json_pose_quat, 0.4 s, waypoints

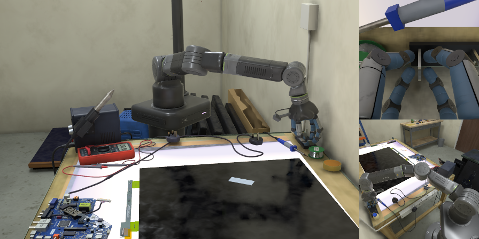R 704 11 31, 18 18 -97, -1 98 18, 24, tips 0 -20 147, 20 0 147, 0 20 147, -20 0 147. Camera 1369 -1386 617, -64 70 -32, 74 67 -3
{"arm": {"position": [0.704, 0.011, 0.031], "rotation": [0.092, 0.001, 0.991, 0.093], "gripper": 0.024, "thumb": [0.000, -0.020, 0.147], "index": [0.020, 0.000, 0.147], "middle": [0.000, 0.020, 0.147], "ring": [-0.020, 0.000, 0.147]}}

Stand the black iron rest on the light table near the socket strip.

{"arm": {"position": [0.704, 0.011, 0.027], "gripper": 0.011, "thumb": [0.000, -0.015, 0.146], "index": [0.015, 0.000, 0.146], "middle": [0.000, 0.015, 0.146], "ring": [-0.015, 0.000, 0.146]}}
